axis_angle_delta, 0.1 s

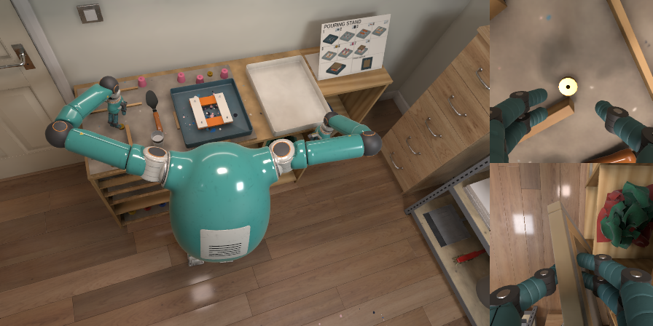R 302 -528 -14, 1 0 -100, 96 27 1, 9, tips 0 -13 144, 12 13 145, -12 12 146. L 430 408 84, 0 0 -100, 92 -40 0, 52, tips 0 35 145, 12 -34 147, -12 -34 146. Base. Camera -519 127 1476, 44 -17 -88, -12 -98 13

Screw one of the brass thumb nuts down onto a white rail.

right position: 0.0 0.0 0.0; rotation: -0.89 -0.46 -0.02 0.1; gripper: 0.0; thumb: 0.0 1.9 -0.9; index: 0.0 -1.9 -0.9; middle: 0.0 -1.4 -0.6
left position: -0.1 0.7 -0.9; rotation: 0.09 0.17 0.98 2.5; gripper: 5.2; thumb: 0.0 0.0 0.0; index: 0.0 0.0 0.0; middle: 0.0 0.0 0.0
base: 0.0 0.0 0.0
